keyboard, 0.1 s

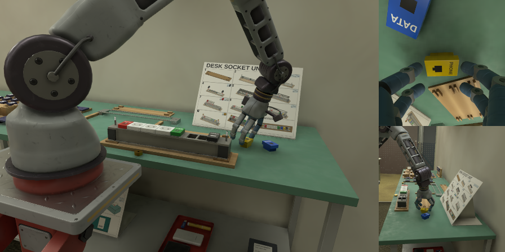R 202 288 823, -25 95 21, -63 1 -78, 56, tips 19 -36 147, 18 36 146, -18 36 147, -18 -36 147. Base. Camera 322, 1 30 95, 100 -4 0

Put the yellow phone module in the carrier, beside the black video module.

> x8 thumb 0 1 0 index 0 -1 0 middle 0 -1 0 ring 0 1 0
